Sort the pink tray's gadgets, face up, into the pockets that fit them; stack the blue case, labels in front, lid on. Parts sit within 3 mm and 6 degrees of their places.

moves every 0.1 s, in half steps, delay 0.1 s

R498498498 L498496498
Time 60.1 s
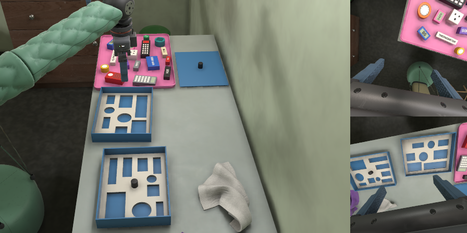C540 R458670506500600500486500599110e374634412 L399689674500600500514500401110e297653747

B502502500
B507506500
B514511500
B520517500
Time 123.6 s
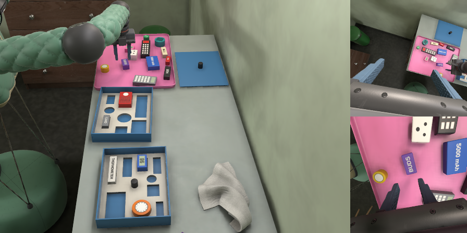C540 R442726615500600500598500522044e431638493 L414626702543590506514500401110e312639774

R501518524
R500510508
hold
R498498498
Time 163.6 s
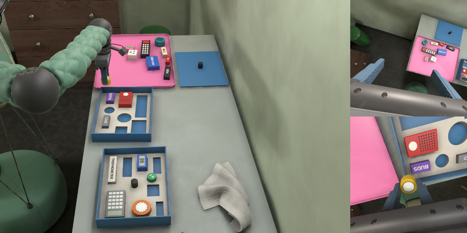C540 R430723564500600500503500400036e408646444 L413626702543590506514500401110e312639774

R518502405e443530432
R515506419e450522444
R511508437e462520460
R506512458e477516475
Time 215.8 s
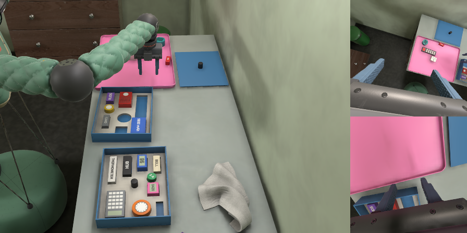C540 R471725586500600500600500504056e426653469 L414626702543590506514500401110e312639774

R483496619e541498612
R485498619e537498619
R485496619500502498500e533504621
R483496621e527504623
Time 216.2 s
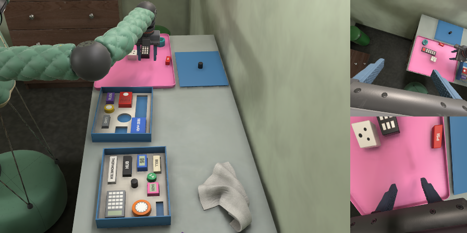C540 R468725613500600500600500503056e435652492 L414626702543590506514500401110e312639774

R485498619e521508619
R487500613e517516617
R486502603e511516608
R488506587e506516596
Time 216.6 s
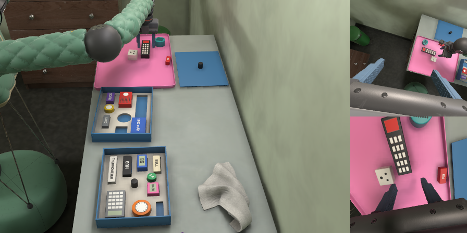C540 R465725640500600499600500502056e439652517 L414626702543590506514500401110e312639774

R489510569502502500500
R492516542
R495518522
R498510506
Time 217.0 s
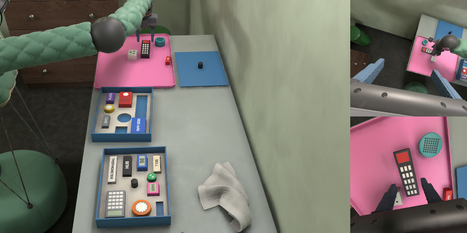C540 R463728656500600500600500501056e440654532 L414626702543590506514500401110e313639774

hold
R498496498
hold
hold
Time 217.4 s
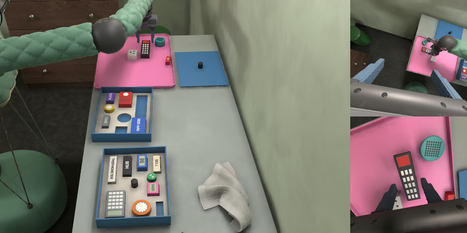C540 R463730657500600500600500501056e440655533 L414626701543590506514500401110e312639774

hold
R498498496
R498498494
R500496494
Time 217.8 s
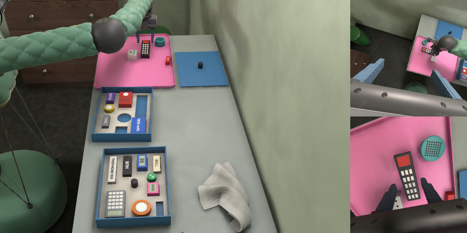C540 R463730657500600500600500501056e440655533 L414626702543590506514500401110e312639774

hold
hold
hold
R498510498
R498522498500498500500
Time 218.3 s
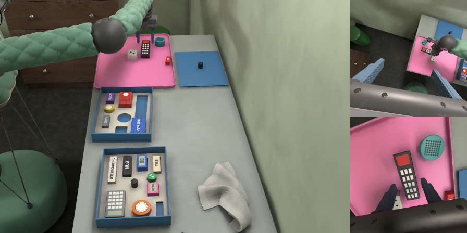C540 R463730657500600500600500501056e440655533 L414626702543590506514500401110e312639774

R498528498
R498528498
R498522498
R498514498
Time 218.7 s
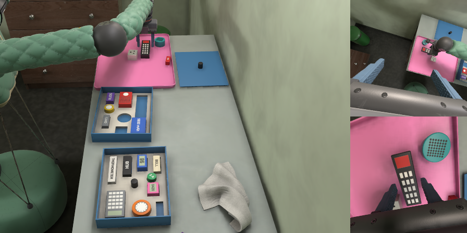C540 R463736657500600500600500502056e441658533 L414626702543590506514500401110e312639774

hold
hold
R498496498500500498460
R498498498500500498460
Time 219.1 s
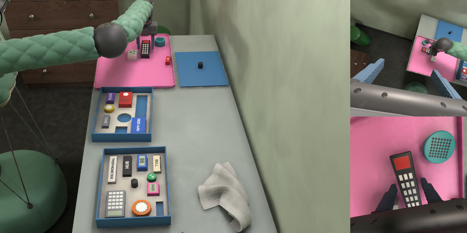C540 R463738657500600500600500502056e441659534 L414626702543590506514500401110e312639774

R498498498500500500460
R498496498502500500460
R498496498502500500490
R498498498500500500490
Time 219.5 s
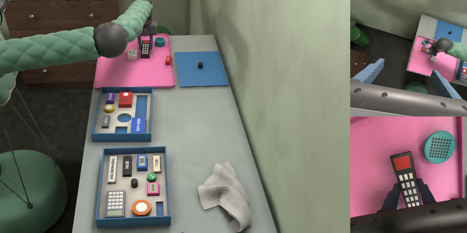C540 R463738657500600500600500502041e441659534 L414626702543590506514500401110e312639774

R498498498500500500490
hold
hold
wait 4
R498484498
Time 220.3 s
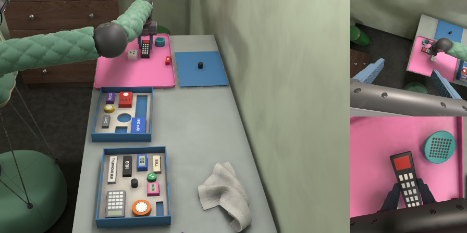C540 R463738657500600500600500502041e441659534 L414626702543590506514500401110e312639774

R498470498
R498456496
R498446492
R499446474
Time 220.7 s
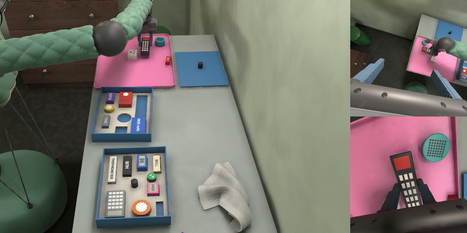C540 R463733657500600500600500502041e441657533 L414626702543590506514500401110e312639774

R500452450e496478464
R503468418
R501480394
R501490380
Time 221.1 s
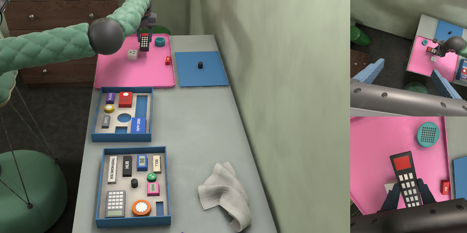C540 R463724646501600500600499502041e439651522 L414626702543590506514500401110e313639774

R501494374e486502397
R501498374e482504397
R501496374e478510397
R503496374e472510397
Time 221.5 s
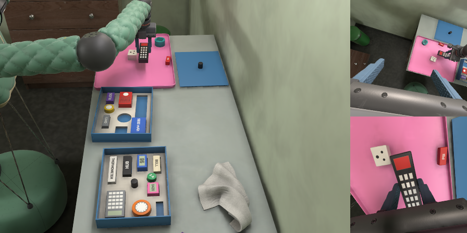C540 R464723619501600501600499502041e436650496 L414626701543590506514500401110e312639774

R503498372e466512395
R501498372e462514398
R501498372e458514402
R501498374e454516406
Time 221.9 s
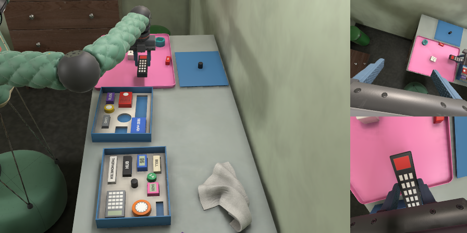C540 R465723592501600501600499502041e427651471 L414626702543590506514500401110e312639774

R503498374e450518410
R501498382e448518416
R501500388e449518424
R500504410498498500500e460518442
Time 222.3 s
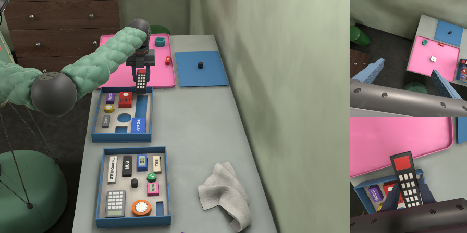C540 R465723565500600501600500502041e414654449 L413626702543590506514500401110e312639774

R501508426e468520455
R500512450e481512475
R499514470e491514486
R499506486e500510496
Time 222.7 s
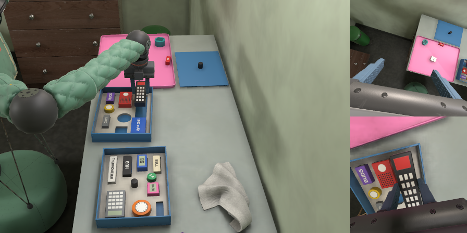C540 R465726548500600500600500503041e406657437 L413626701543590506514500401110e312639774

Re506504506
hold
R498498500
hold
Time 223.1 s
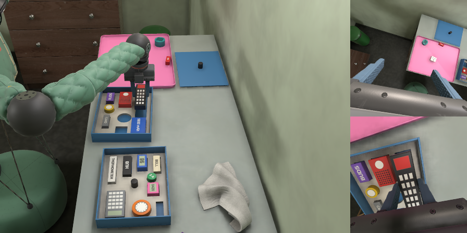C540 R466727547500600500600500503041e405658436 L414626701543590506514500401110e312639774

hold
hold
R498498500
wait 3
R498508498
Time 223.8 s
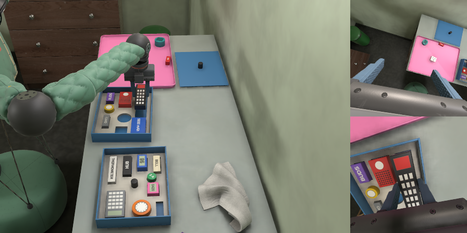C540 R466727547500600500600500503041e405658436 L414626702543590506514500401110e312639774

R498520498
R498528498
R498530500502502500500
R498526498
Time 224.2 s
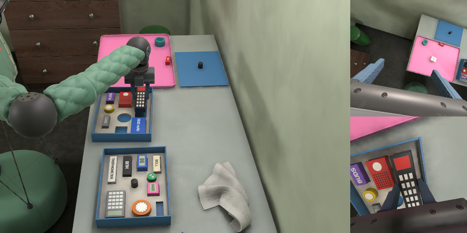C540 R466731547500600500600500503041e406660437 L414626702543590506514500401110e312639774

R498518498500500500500
R498512498
R498512500
R498512498
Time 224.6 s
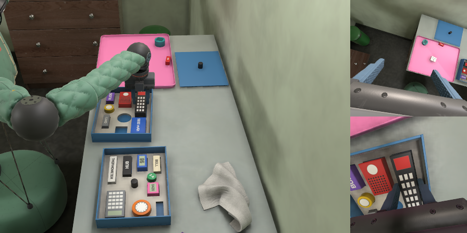C540 R466736547500600500600500502041e406662437 L414626701543590506514500401110e312639774

R498512498e508500510
Re508500510
hold
hold
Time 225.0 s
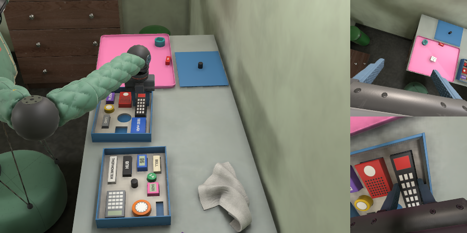C540 R465738547500600500600500502041e406663437 L413626701543590506514500401110e312639774

hold
R500502498500500500510
R500502498500500500506
hold
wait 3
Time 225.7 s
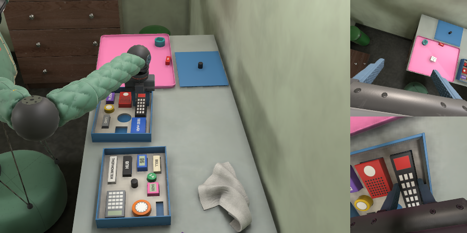C540 R466739547500600500600500502047e407663437 L413626702543590506514500401110e312639774

hold
hold
R496496498
hold
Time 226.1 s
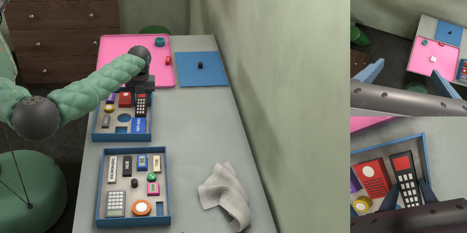C540 R466739547500600500600500502047e407663437 L414626702543590506514500401110e312639774

hold
hold
R500486498
R498474498
R498462498
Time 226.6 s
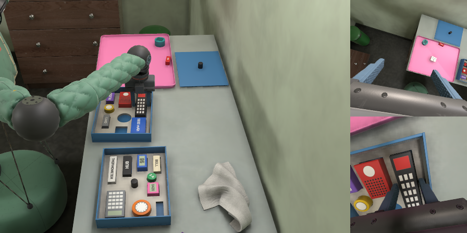C540 R466738547500600500600500502047e406663437 L414626702543590506514500401110e312639774

R496456502
R495454522
R490460546500502500509e530476541
R485472577e544478558
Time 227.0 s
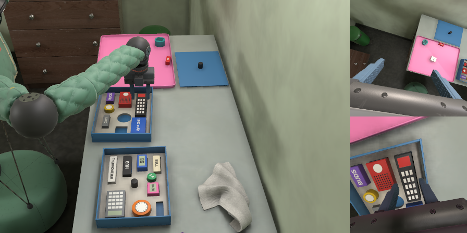C540 R465730549500600500600500502047e407660438 L413626701543590506514500401110e312639774

R480482601500502500500e557482578
R479490615e564486591
R477494621500502500500e564488599
R475498619e558488600
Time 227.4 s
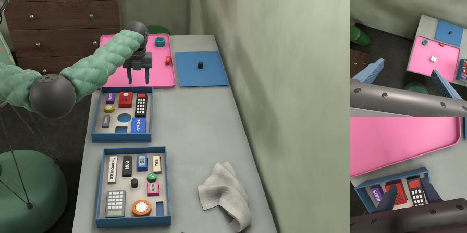C540 R462726570500600500600500501056e417654453 L414626702543590506514500401110e312639774

R475498621502502500500
R477496619
R475498619502502500500e547498614
R477496619500504500500e541494618
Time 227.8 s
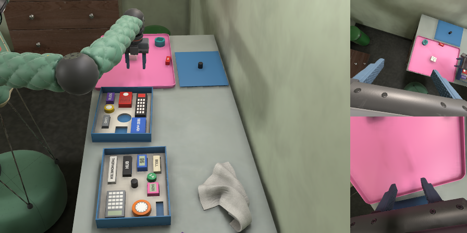C540 R457726597500600500600500499056e429652475 L414626702543590506514500401110e312639774

R477496619e537500621
R477500615502502498500e531504617
R480502603502502498500
R482506587
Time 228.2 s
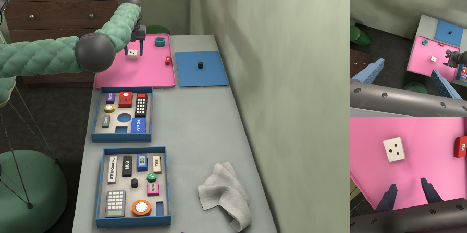C540 R452726624500600500600500497056e436650500 L414626702543590506514500401110e312639774

R487512567502502500500
R490516542
R493516520
R498510508
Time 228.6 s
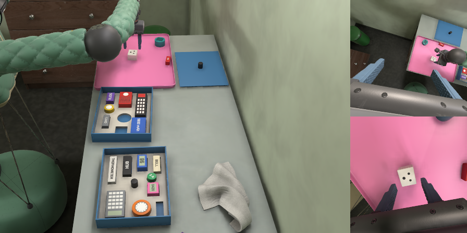C540 R449729640500600500600500496056e439652515 L414626702543590506514500401110e312639774

hold
hold
hold
hold
hold
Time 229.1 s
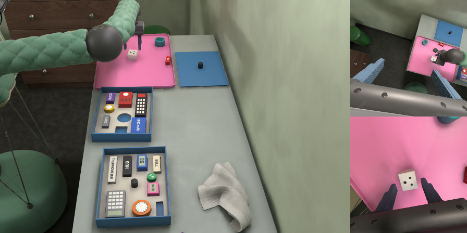C540 R449730641500600500600500496056e440653517 L413626702543590506514500401110e312639774

R498496496
hold
hold
hold
R498508498
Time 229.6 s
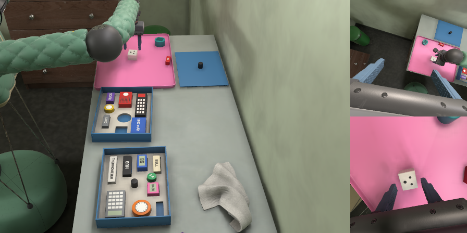C540 R449730641500600500600500496056e439653516 L414626702543590506514500401110e312639774

R498520498
R498528498500502500500
R498530496
R498522496
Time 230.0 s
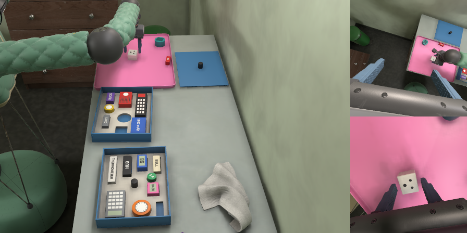C540 R449735641500600500600500495056e440655517 L414626702543590506514500401110e312639774

R498512498
R498504500e503506514
hold
R498496498
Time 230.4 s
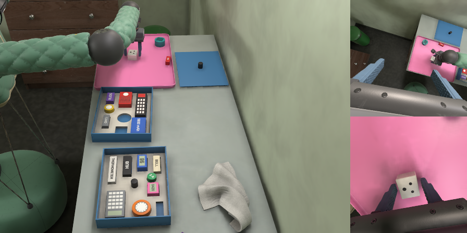C540 R449739641500600500600500495056e440656517 L414626702543590506514500401110e312639774

R498496496500500500460
R498496496500500500460
R498496498500500500460
R498498498500500500490
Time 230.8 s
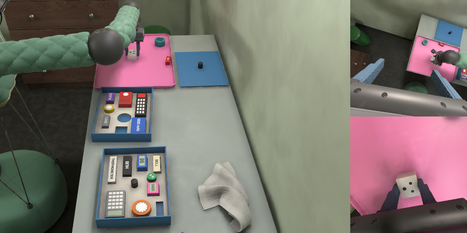C540 R449738641500600500600500495041e440656517 L414626702543590506514500401110e312639774

R498498498500500500490
R498496498500500500490
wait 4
R498484498
R500470498
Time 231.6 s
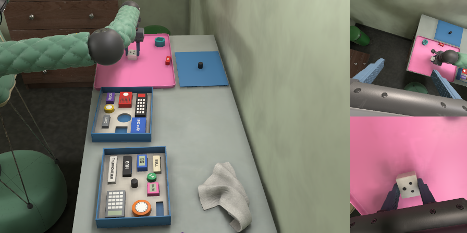C540 R449738641500600500600500495041e440656517 L414626702543590506514500401110e312639774

R500456498
R498450494
R497448476
R498452450500498500500
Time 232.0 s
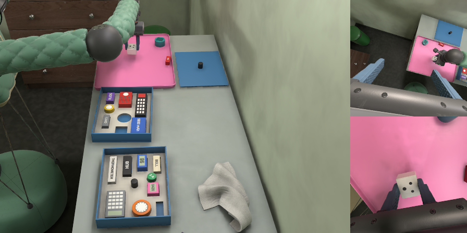C540 R449729640500600500600500495041e439652516 L414626702543590506514500401110e312639774

R501466422e487488432
R500480398e482492411
R499490384500498500500
R499494382
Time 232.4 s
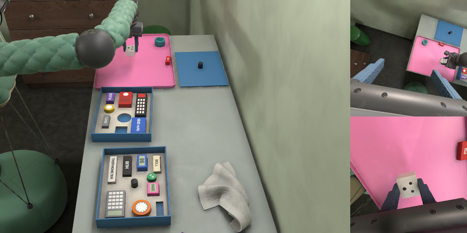C540 R449723622500600501600500496041e436648500 L414626701543590506514500401110e313639774

R499498380
R499498378498498500500e464510395
R497498378e458508398
R497498378500498500500e454518400
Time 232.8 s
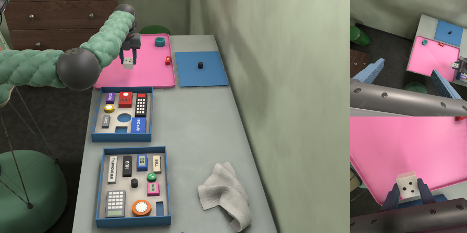C540 R449723595501600500600499498041e428649475 L414626702543590506514500401110e312639774

R499496378500498502500e448518398
R501498376500498502500e442516402
R499498380498498500500
R499498380498498500500
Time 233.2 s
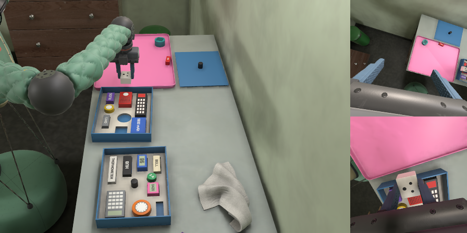C540 R449723569500600501600500499041e415652450 L413626701543590506514500401110e312639774

R499496378
R499498380500498500500e427522419
R499498376
R499498382500498500500
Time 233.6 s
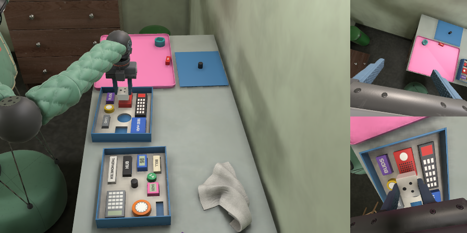C540 R449723542500600501600500501041e398657429 L414626701543590506514500401110e312639774

R499500388
R500502398498498500500e436522451
R500506416e451516466
R499508434e461516474
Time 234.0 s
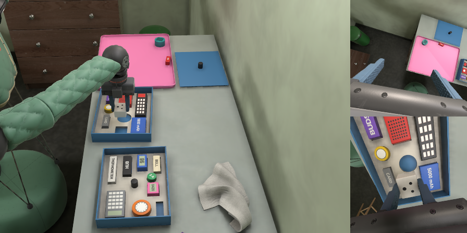C540 R449724518500600500600500502041e380664414 L414626701543590506514500401110e312639774

R498510456
R499512472
hold
R498500498
